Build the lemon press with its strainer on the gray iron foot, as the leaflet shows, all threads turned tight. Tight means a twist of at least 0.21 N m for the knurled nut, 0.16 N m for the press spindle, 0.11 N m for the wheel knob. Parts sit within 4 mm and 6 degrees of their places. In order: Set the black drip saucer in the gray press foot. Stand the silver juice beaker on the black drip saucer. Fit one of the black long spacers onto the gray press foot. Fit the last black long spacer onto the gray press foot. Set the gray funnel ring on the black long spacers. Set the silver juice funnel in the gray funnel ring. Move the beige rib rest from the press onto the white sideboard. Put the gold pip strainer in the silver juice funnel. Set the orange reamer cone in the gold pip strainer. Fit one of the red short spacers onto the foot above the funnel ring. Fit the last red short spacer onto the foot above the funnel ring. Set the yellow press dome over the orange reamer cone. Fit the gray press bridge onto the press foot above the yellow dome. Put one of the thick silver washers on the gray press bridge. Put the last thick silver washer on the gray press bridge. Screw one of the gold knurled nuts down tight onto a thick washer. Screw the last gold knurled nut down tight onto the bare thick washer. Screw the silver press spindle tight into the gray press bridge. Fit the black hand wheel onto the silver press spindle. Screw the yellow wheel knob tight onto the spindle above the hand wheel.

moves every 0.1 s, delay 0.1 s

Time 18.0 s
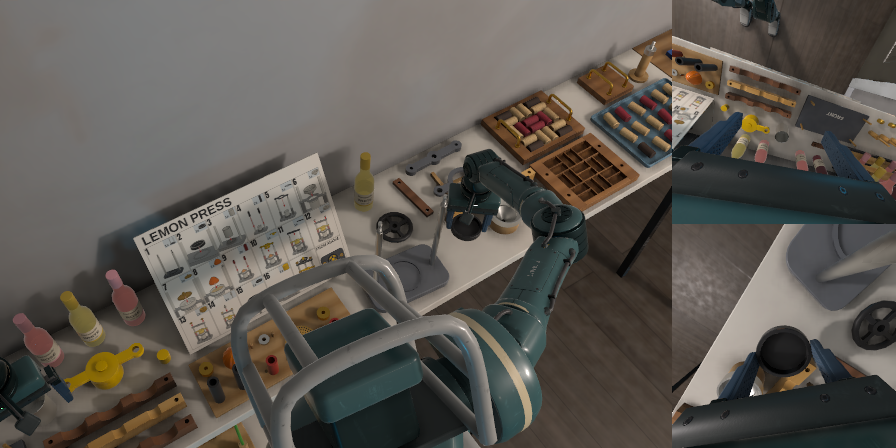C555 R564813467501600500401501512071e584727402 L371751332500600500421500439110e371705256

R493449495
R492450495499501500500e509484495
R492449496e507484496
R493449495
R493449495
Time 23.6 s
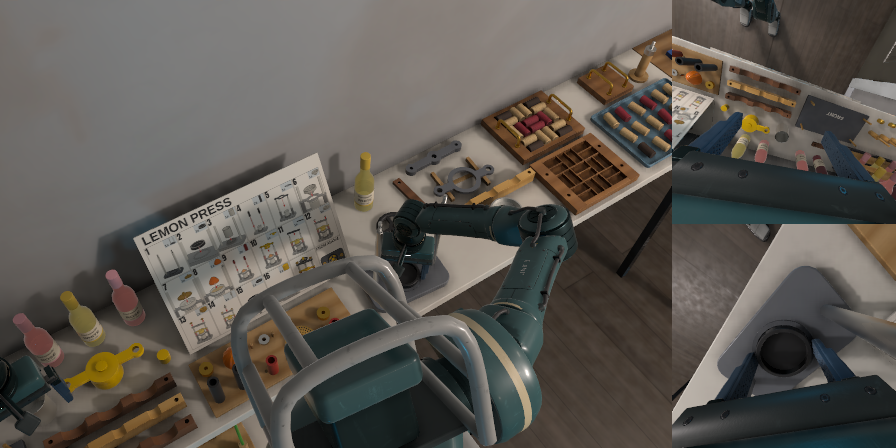C555 R527826441501600500401501513081e579731404 L371751332500600500421500439110e371705256

hold
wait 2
R500491500 L496506504502502501468
R500481500 L491514508504504501500
R500468500 L485525513506507502500
R500459500 L481532519508510503500
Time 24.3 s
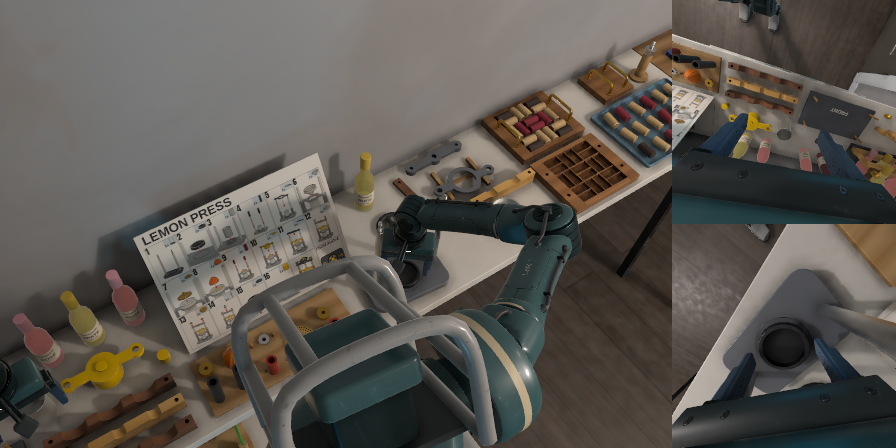C555 R527818441501600500401501513082e582728403 L367758335498600506417502444087e371707256

R500452500500499500500e512481495 L478537522509512503500
R500449500 L476539523510513503500
R500446500499499500500 L475541524511513504500
R500446500499498500500 L475540524511513504500
R500446500 L476539523511513504500
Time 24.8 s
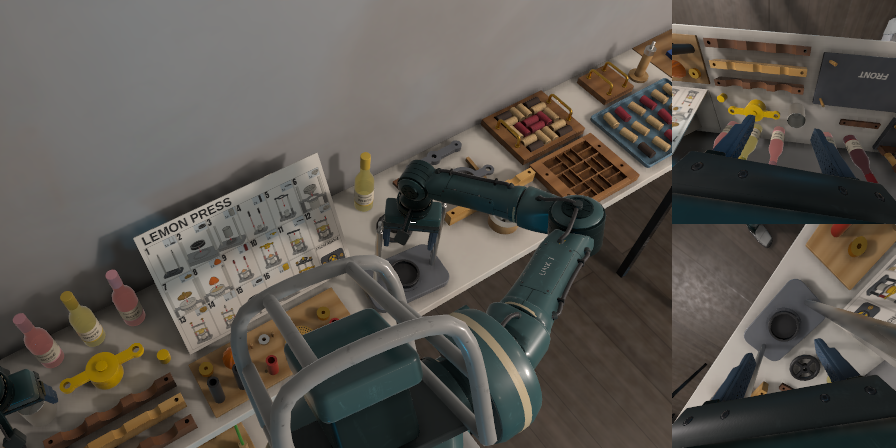C555 R527793441501600500401501511082e587721401 L356777346496597522407504463078e370711259

R500446500500499500500 L475540524511513504500e498509516
R499448497499496500500 L475540524511512504500
R498449495499493500500 L476539524511512504500
R497459491500488499500 L478537522511512503500
R495469487500483499500 L480533520510511503500
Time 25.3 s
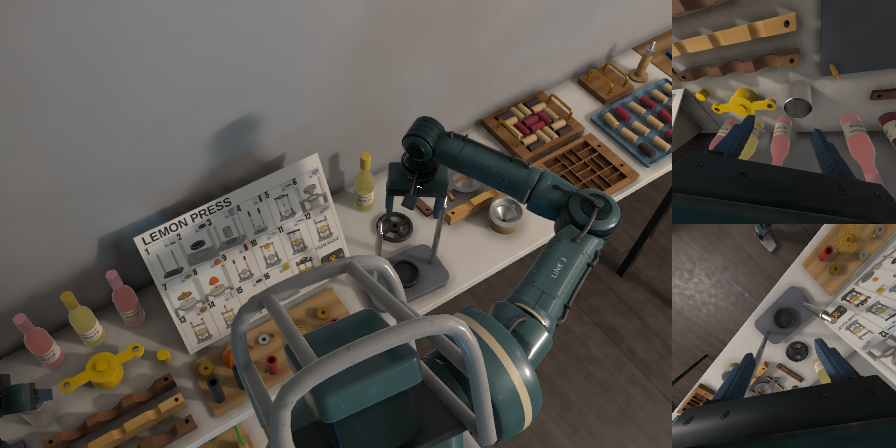C555 R527762439501600500400501499082e589714399 L341801359498590543401503490078e368720271

R495478486499482500500 L485525515507508503500
R495484485499481500500e500492499 L490516511505505502500
R495488485500481500500e501494499 L495507506
R495490485500482500500
R496494487499484500500
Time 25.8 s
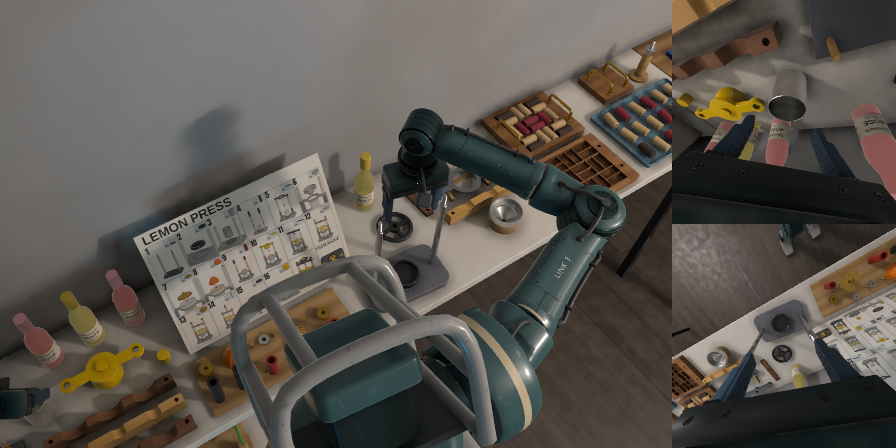C555 R524753431501600500407501465082e590711399 L337808363499587550400500499078e369727277

R497496490500488500500
R498498495500493500500
R499499498
hold
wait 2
L500506500500501500500
